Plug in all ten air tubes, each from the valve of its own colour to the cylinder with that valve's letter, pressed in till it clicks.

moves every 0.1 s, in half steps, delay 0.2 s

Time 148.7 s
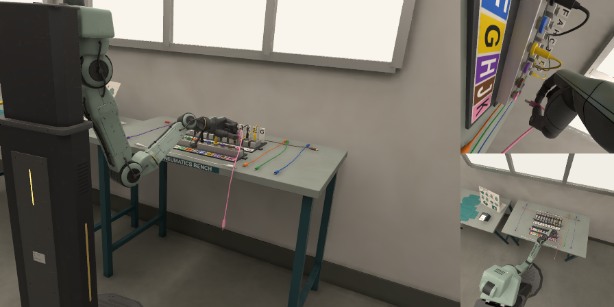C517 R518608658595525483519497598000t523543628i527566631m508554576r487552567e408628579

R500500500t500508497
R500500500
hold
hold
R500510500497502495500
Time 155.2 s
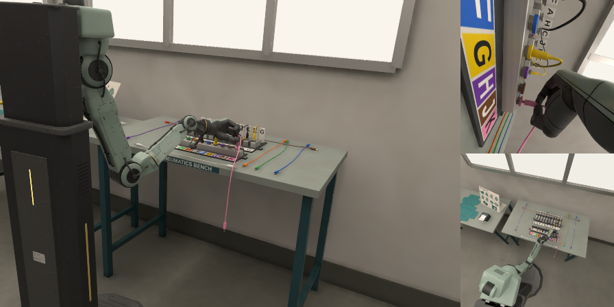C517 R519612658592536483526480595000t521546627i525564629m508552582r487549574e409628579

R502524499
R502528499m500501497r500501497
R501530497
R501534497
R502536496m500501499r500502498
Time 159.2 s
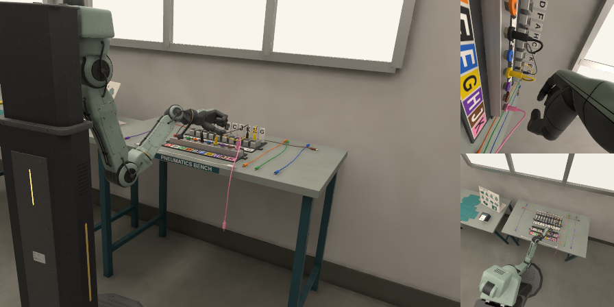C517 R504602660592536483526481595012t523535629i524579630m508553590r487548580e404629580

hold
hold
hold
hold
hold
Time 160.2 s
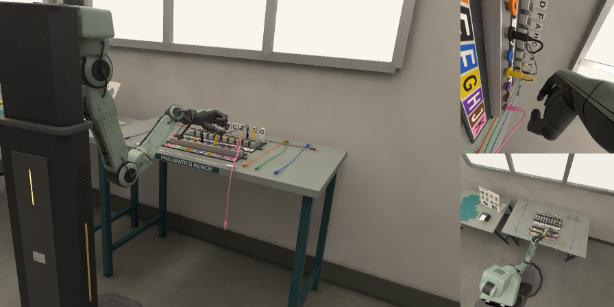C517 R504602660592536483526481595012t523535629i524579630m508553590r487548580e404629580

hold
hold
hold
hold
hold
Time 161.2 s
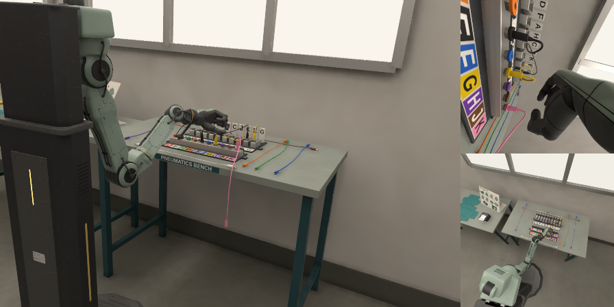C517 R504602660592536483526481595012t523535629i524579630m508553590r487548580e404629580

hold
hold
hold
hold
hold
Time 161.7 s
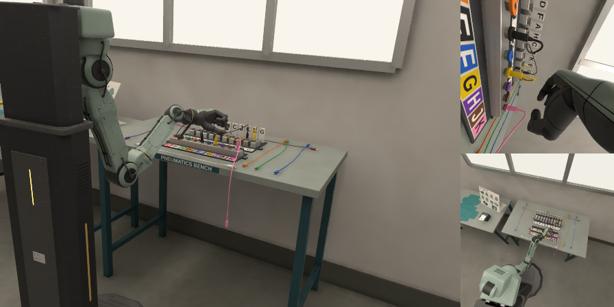C517 R504602660592536483526481595012t523535629i524579630m508553590r487548580e404629580

hold
hold
hold
hold
hold
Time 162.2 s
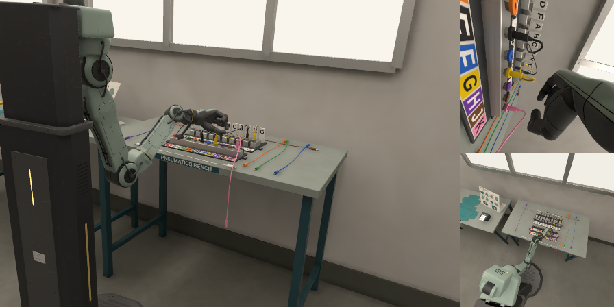C517 R504602660592536483526481595012t523535629i524579630m508553590r487548580e404629580

R492502481498506501500t500499500
R487504460497514502500t499498500i499501500
R483506444495520503500t500498500
R480510431493524504500
R478512418491526504500
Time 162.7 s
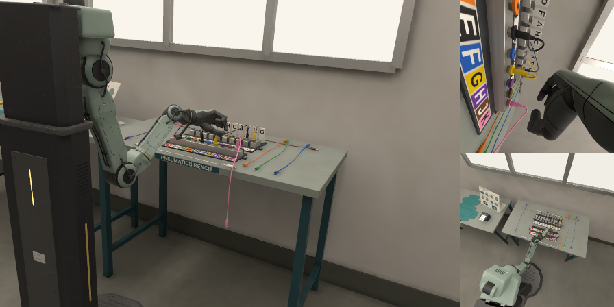C517 R502602653590537476532483593013t522533629i523579630m508553590r487548580e402630578

R476516405491528504500
R475522391493530504500
R472528384491530504500
R472538381491528504500
R475552384492526506500
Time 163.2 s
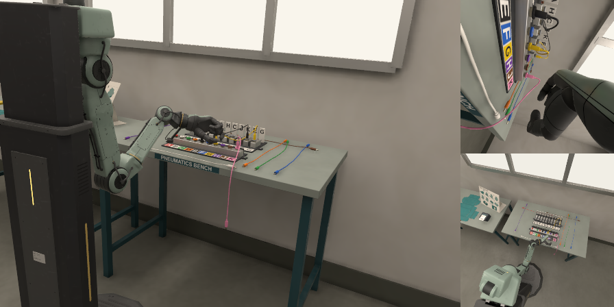C517 R495607626579538452555490583014t522533629i523580630m508553590r487548580e395633566

R480572395492524506500
R484590409492524506500
R492608428492520506500
R500620450492516506500
R504628473493512504500
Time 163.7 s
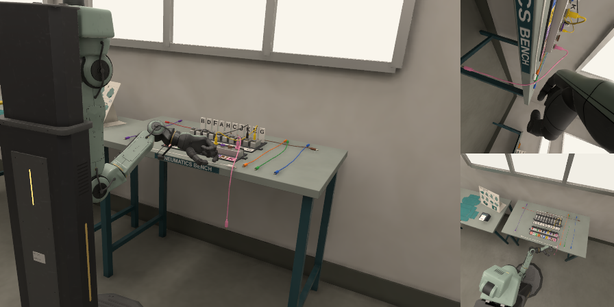C517 R488626597564537433572499569014t522533629i523580630m508553590r487548580e382633548

R508632494497506502500
R509630513500500500500
R509624528502494499500
R517604546503488498500
R524580561505486497500
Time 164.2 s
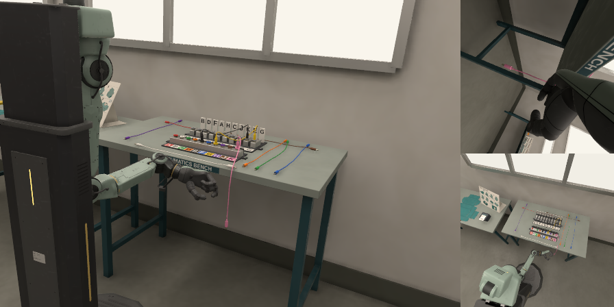C517 R490666595560535428576503565014t522533629i523580630m508553590r487548580e382633548

R531552566508488497500
R533530562508488497500
R529518550508490497500
R521512534507494500500
R513506520504496499500
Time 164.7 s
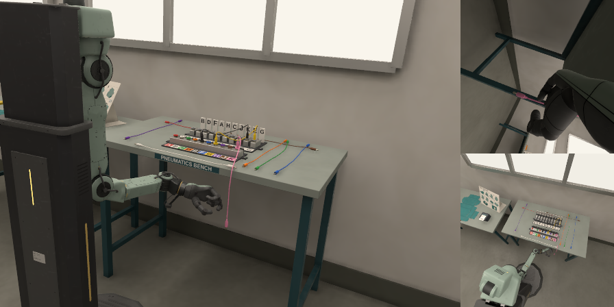C517 R499680611568536436569496572014t522533629i523580630m508553590r487548580e390633558

R508504512
R503502505
hold
hold
R507512493501500502500
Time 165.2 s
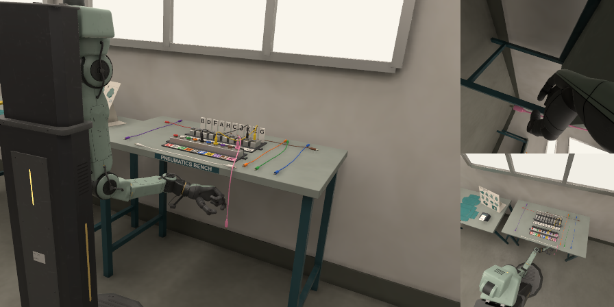C517 R501681615569537438568495573014t522533629i523580630m508553590r487548580e392633561

R514524488
R518528488503498501500
R518528488
R515528487
R515526487503500501500t500501500
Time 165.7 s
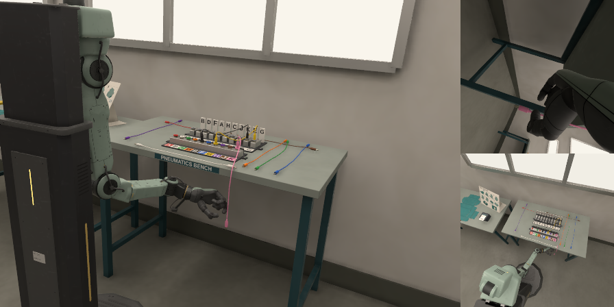C517 R505687612569538439568494573014t522533629i523580630m508553590r487548580e393633562

R517518486
R517508486
R516502484
R516502484
R516502484
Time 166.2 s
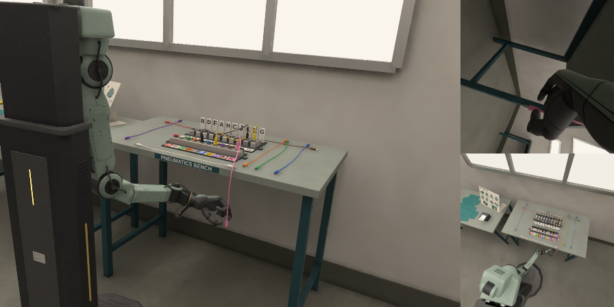C517 R509691608569539439568494573014t522533629i523580630m508553590r487548580e395633562

R515502487
R510500490
hold
hold
Rt500501500i500498500
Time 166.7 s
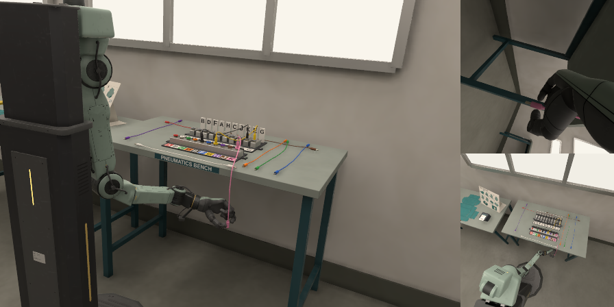C517 R512691605569539439568494573014t522533629i523580630m508553590r487548580e395633562

Rt500502499i500498499m500500499r500500499
Rt500508497i501493497m500500497r500500497
Rt500500499i500499500m499500500r499500500
Rt500504499i500496499m500500498r500500499
Rt500497502i500501502m500500502r500500502
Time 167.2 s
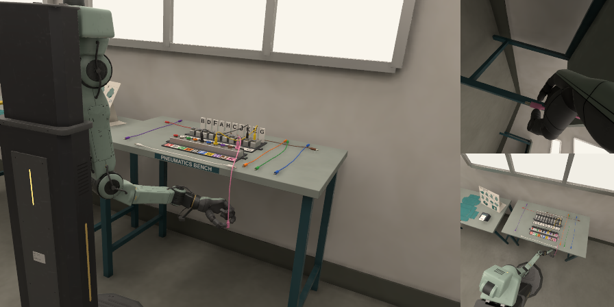C517 R512691605569539439568494573007t523538627i524575629m508553588r487548578e395633562

Rt500501501i500497501
Rt499502501i500497501
Rt500504500i501495500
Ri501495500
Rt500503500i500495500
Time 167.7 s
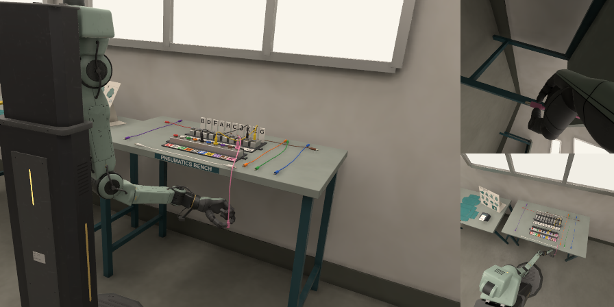C517 R512691605569539439568494573005t522539628i524573630m508552590r486548580e395633562

Rt500503500i500495500
Rt501504498i501495498m500500499r500500499
Rt501512494i502488493m500500496r500500496
Rt503519490i504482489
Rm500500496r500500496
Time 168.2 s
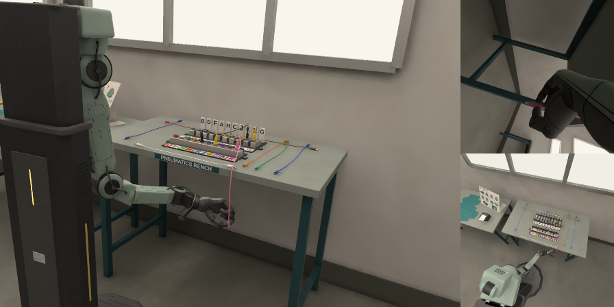C517 R512691605569539439568494573000t522541629i525568631m508552589r486548579e395633562

Rm500500496r500500497
Rm500500496r500500497
Rm500500496r500501497
Rm500500496r500501497
hold
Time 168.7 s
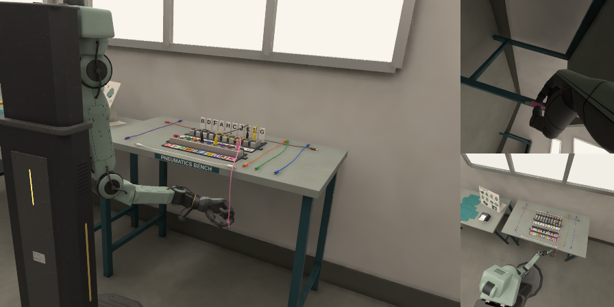C517 R512691605569539439568494573000t522542628i525567630m508553582r486549573e395633562

Rm500500497r500501497
Rm500501497r500501497
R499498498
R490488485m500501498r500501498
R480476470499502503500
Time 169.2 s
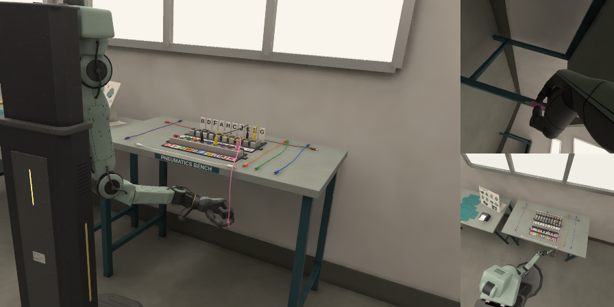C517 R512691605569539439568494573000t522542628i525567630m508553577r486550569e395633562

R473462460501506504500
R468448456501508504500
R468430456498510504500
R470410460498510504500
R472392466499508503500
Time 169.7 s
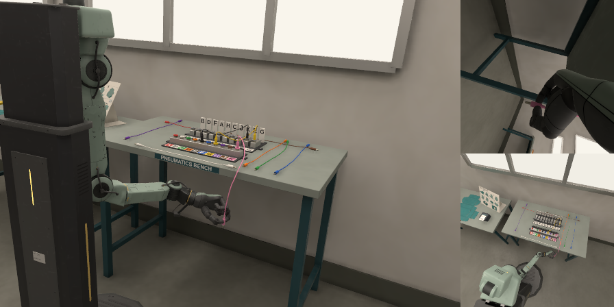C517 R505681595565542437571496570000t522542628i525567630m508554576r486551567e384633552

R476380472500508500500
R480372485
R484368498499504496500
R491370516500502493500
R497370531500500493500
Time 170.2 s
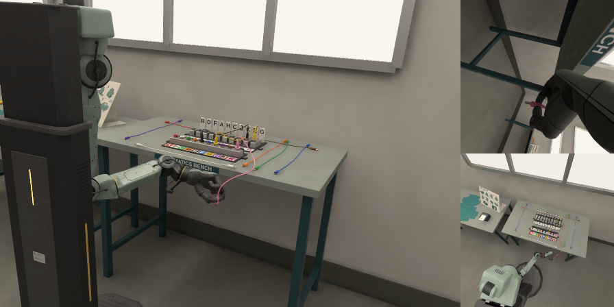C517 R498646588561543434575496566000t522542628i525567630m508554576r486551567e379633547

R500370539500500493500
R501372540502500492500
R501374540502500492500
R502374542502498492500
R504376548502498492500
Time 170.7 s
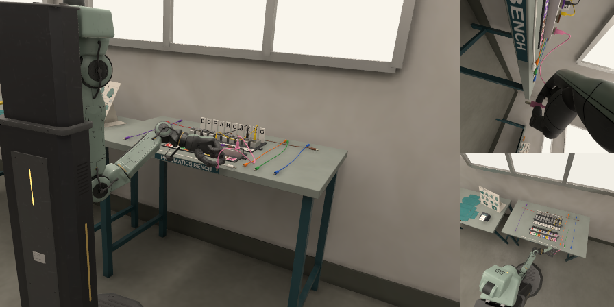C517 R497613597565540435574490567000t522542628i525567630m508554576r486551567e391633560

R505378550502498492500
R508380555502496492500
R509382559502496492500
R512386564503496493500
R514390570503494493500
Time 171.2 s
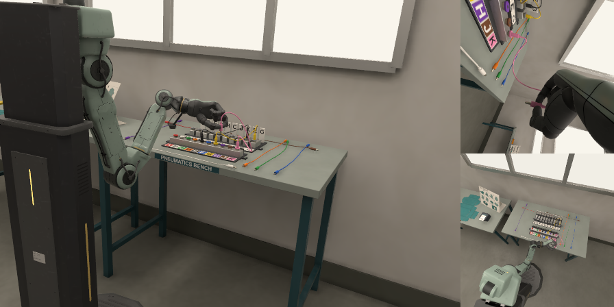C517 R499579611570536438570484569000t522542628i525567630m508554576r486551567e410626586

R518396577501494494500
R522402582501494494500
R526410591501492494500
R530424601502490496500
R538448610501490497500
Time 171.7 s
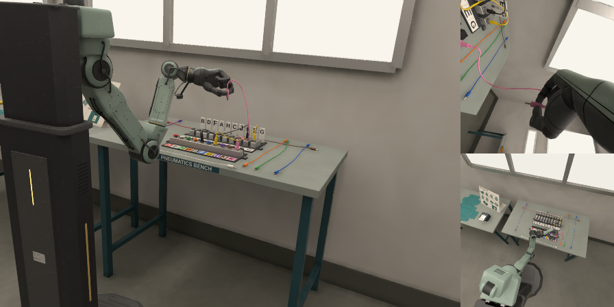C517 R505547636575533442566479573000t522542628i525567630m508554576r486551567e423607614

R547474616499490498500
R551506618500488500500
R551534615500488500500
R550558609498488501500
R547576601499488503500
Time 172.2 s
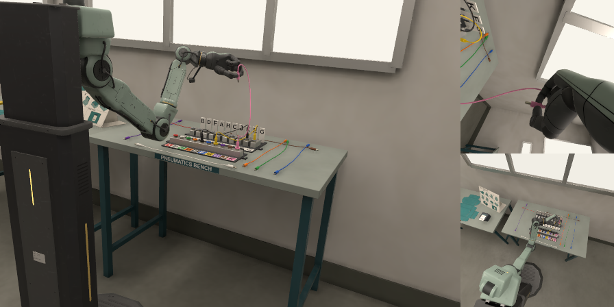C517 R518542668579533448560479577000t522542628i525567630m508554576r486551567e428592626

R540592591501486504500
R535604580499486503500
R528612573499488503500
R518618570499488506500
R498620562499486506500
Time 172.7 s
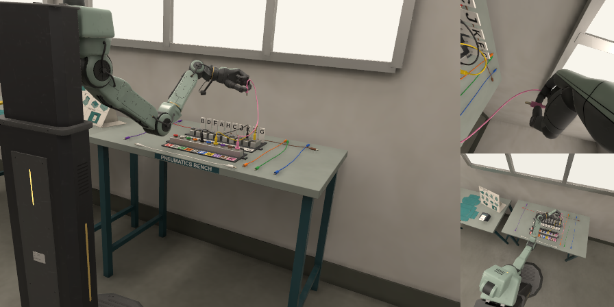C517 R528563690582534454554482582000t522542628i525567630m508554576r486551567e429590628

R482618551501488504500
R473612535501490504500
R473602521499490503500
R482588510498492501500
R491574504498494501500
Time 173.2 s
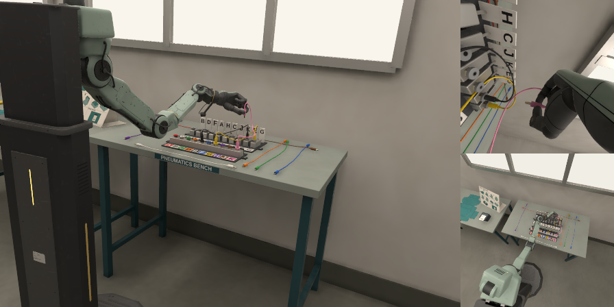C517 R524596705585537462546486588000t522542628i525567630m508554576r486551567e424596625

R496554501
R497536499501496502500
R499524498
R502514499
hold
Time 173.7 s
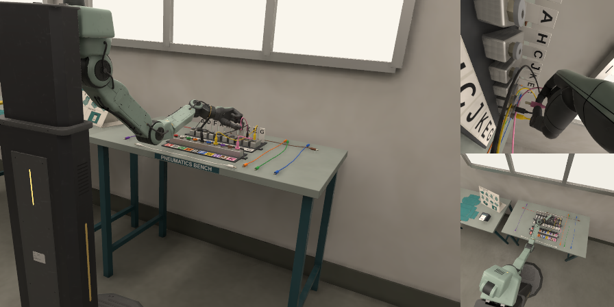C517 R523610706586537464543486589000t522542628i525567630m508554576r486551567e423600622

R500500500
hold
hold
R499504498
R501510497
R502512499
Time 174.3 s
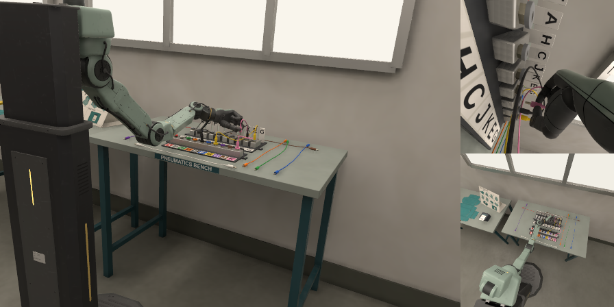C517 R523611706586537465543486589000t522542628i525567630m508554576r486551567e423600622

R502510499
R500508500
R500506500
R500504500
hold
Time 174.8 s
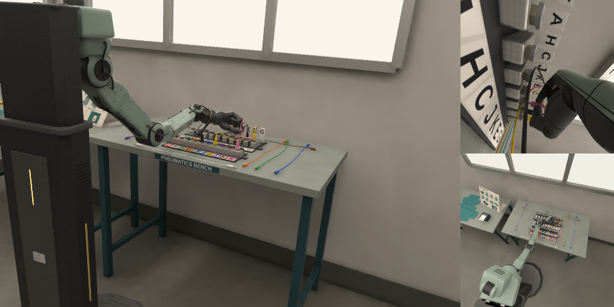C517 R523614706586537465543486589000t522542628i525567630m508554576r486551567e423600622

R500502500
hold
hold
R500506500t503521489i504481488
R500510500t504526485i505476484
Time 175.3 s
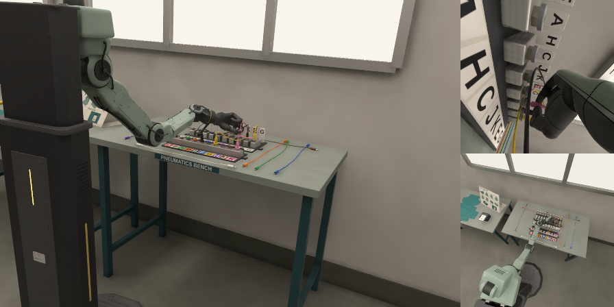C517 R523614706586537465543486589000t522542628i525567630m508554576r486551567e423600622

R500512500t505526484i506475483
R502516499t506526484
R502518499
R501520497
hold
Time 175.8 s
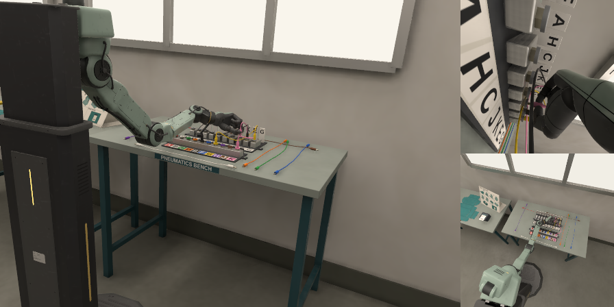C517 R523615706586537465543486589000t520544627i525567630m508554576r486551567e423600622

hold
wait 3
R501518497
R502522499
hold
hold
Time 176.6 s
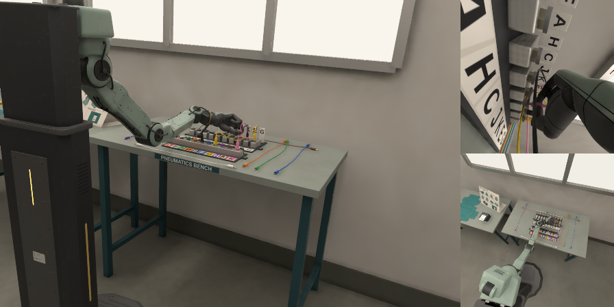C517 R523616706586537465543485589000t519544627i525567630m508554576r486551567e423600622

hold
R501520497
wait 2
R501510497t506524486i505476484
R501502497t506523487i505477485
R501502497t505517491i504483489m500499503r500499503
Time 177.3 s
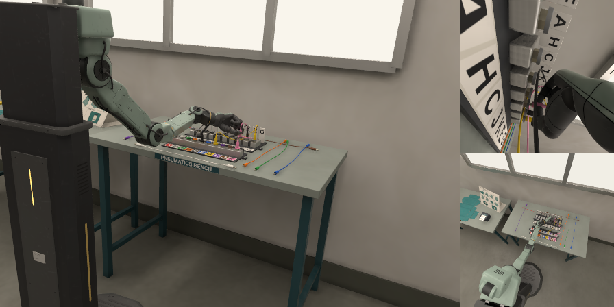C517 R523616706586538465543485589000t520544627i525567630m508554576r486551567e423600622

R501502497t503504498i500496497m500498508r500497507
Rt502495501i499506500m500499508r500499509
Rt502494501i499507500m500500507r500500508
Rt502494501i499507500r500500506
Rt501497501m500500503
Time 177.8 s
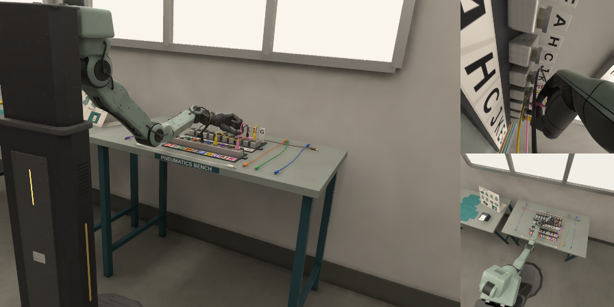C517 R523616706586538465543486589001t521541628i524571630m508552583r486549575e422601622

Ri500501500m500500503
R500498500t500501500i500499500
R500490500502502499500m500500502
R500482500505504497500m500500502
R497480499507504496500
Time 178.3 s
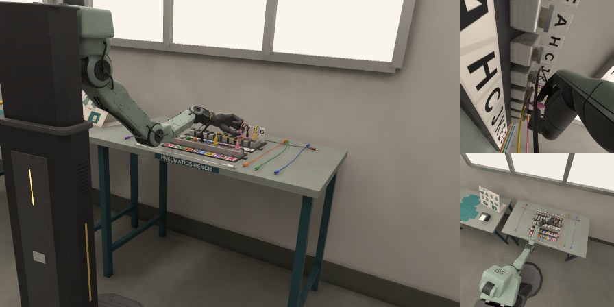C517 R523615705586537464543486589007t523538629i524575630m508552588r487549580e422601622

R497480499505502497500
R500488500
R500496500502500499500
hold
Rt499502500i500497500
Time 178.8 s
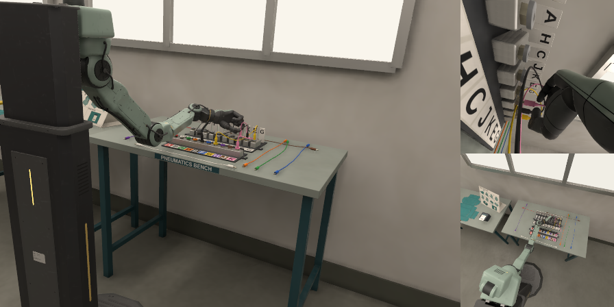C517 R523611705586537464544481588007t523538629i524575630m508552590r487549580e422601622

Rt499503500i500496500
Rt500503500i501496500
Rt500503500i500496500
Rt500503500i500496500
Rt500503500i500496500
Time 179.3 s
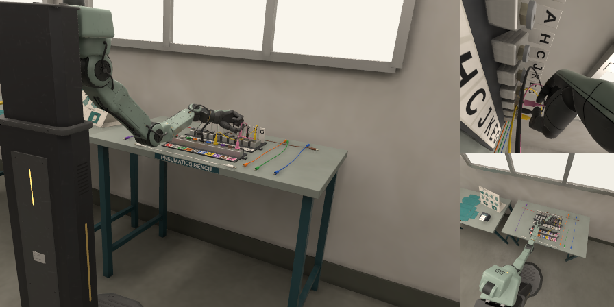C517 R523611705586536464544481588001t522541629i524571630m508552590r487549580e422601622

Rt500503500i500495500
Rt500504500
Rt500499500i500499500
Rt502508495i502492495m500500498r500500498
Rt503517490i504484490m500499496r500500496
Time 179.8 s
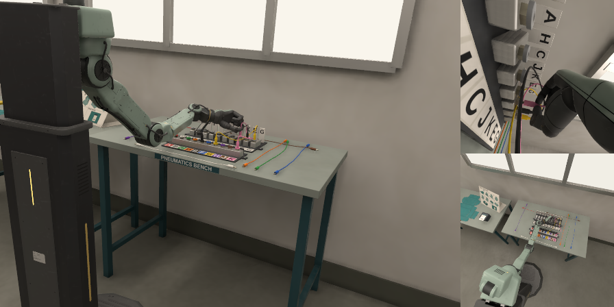C517 R523611705586536464544481588000t522544629i525566631m508552590r487549580e422601622

Rt504523486i505479486
R500504500m500500496r500500497
R500508500i504481488m500500496r500500497
R499512498m500500496r500500497
R499516498t504522487m500500496r500500497
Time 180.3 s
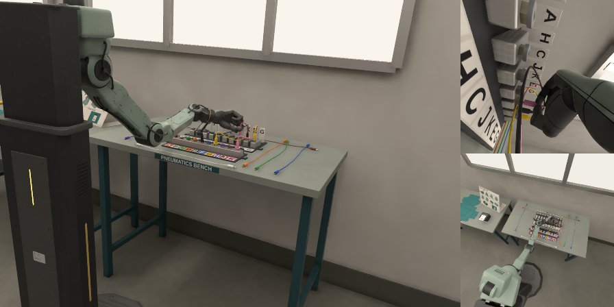C517 R523611705586536464544481588000t522545628i525564629m508552584r487549575e422601622

R500520500m500500496r500501497
R500522500
R499524498i504480487m500500497r500501497
R501528497
R501532497m500501498r500501497
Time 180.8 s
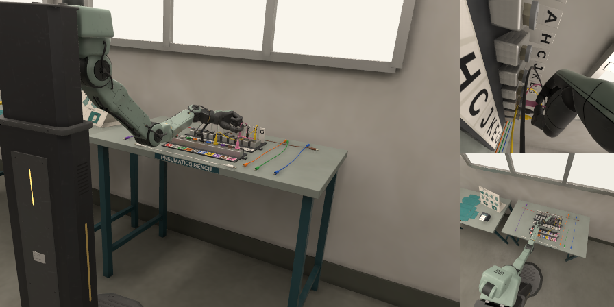C517 R523612705586536465544480587000t520546628i525564630m508552579r487550570e422601622

R499534496
R499538496
R501542494m500501499r500501500
hold
R499534496
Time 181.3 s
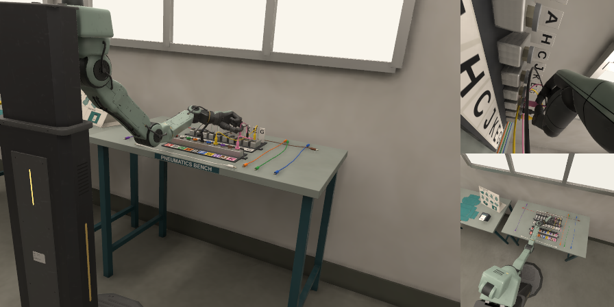C517 R523613705586536465544479587000t519547628i525565630m508553577r487551567e422601621

hold
hold
R499518496
R499504496
R499502496t505514491i503486491m500499503r500499502
Rt503500498i500500498m500500507r500499506
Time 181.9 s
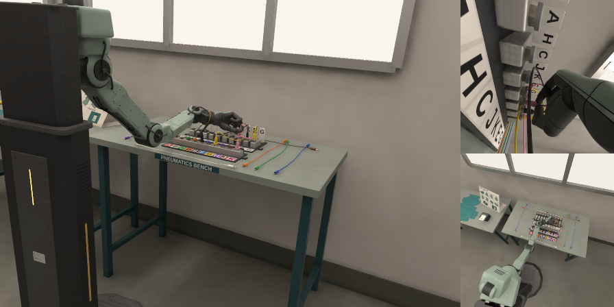C517 R523613705586537465545480587000t520547628i525565630m508554576r486552568e422601621

Rt502490501i498510500m499499512r500497511
Rt502488502i498512501r500497508
R499502498t502488502i499511501r500499506
Rt500496500i499504500m500500502
hold
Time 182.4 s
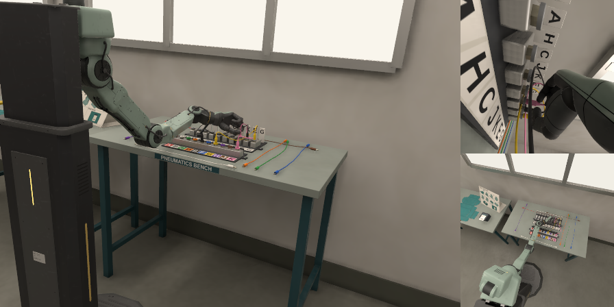C517 R523614705586537464544481588010t522536629i523577630m508552588r487548578e422602621

R498498501t500500499i499500500m500500501
R492496503i500500501
R486490507t500499500
R478482510
R475472510i500500499
R481458508
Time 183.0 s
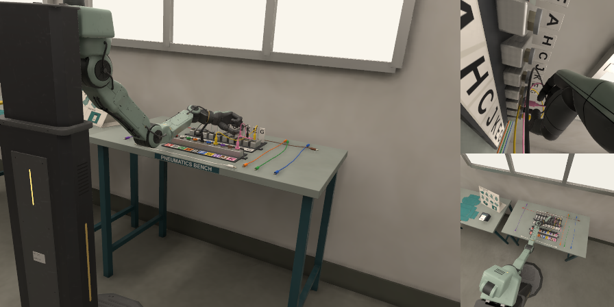C517 R520612706586536464544481588012t522535628i523578631m508552589r487549580e420602622

R489446505
R494440502
R494442502
R492440503
R492444503
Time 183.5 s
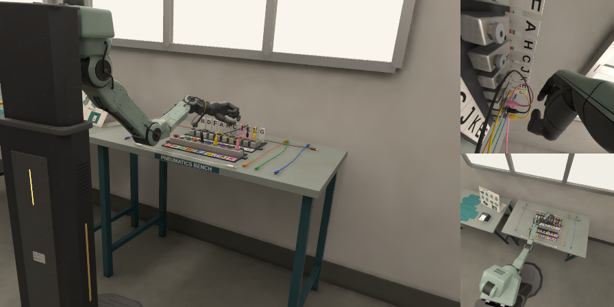C517 R516597707586537465544481588012t522535628i523578630m508552589r487549580e420599624

R497468502
R500490500
hold
hold
R500488500503500508500
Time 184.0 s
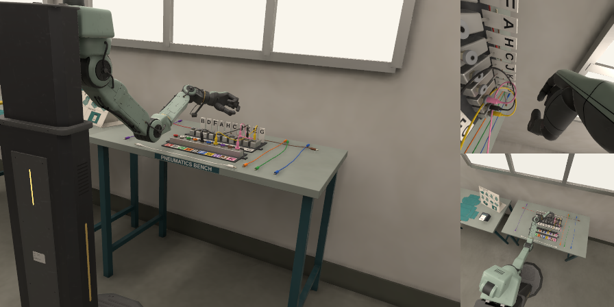C517 R515589708586537464544481588012t522535628i523578630m508552589r487549580e420597626

R500474500505500518500
R498472504509498528500
R493480507514498534500
R487494513516498538500
R484506516514496539500
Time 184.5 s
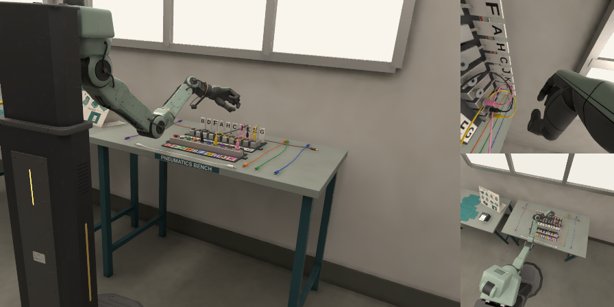C517 R514585709577555468547484587012t522535628i523578630m508552589r487549580e424592629

R484514516513496540500
R486516515515496540500
R487520513516496542500
R489524512514496541500
R489524512515496540500
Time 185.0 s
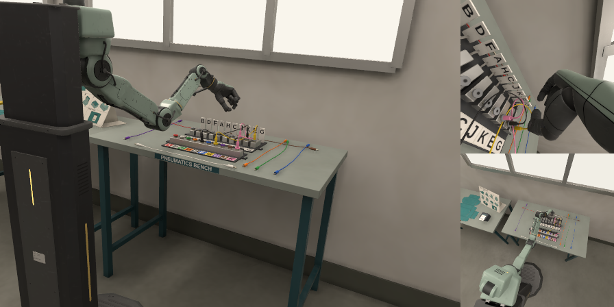C517 R508591714548586482549491587012t522535628i523578630m508552589r487549580e431584631

R489522512515496540500
R491522511515494540500
R491522508515494540500
R493522507515496540500
R494520509513498537500
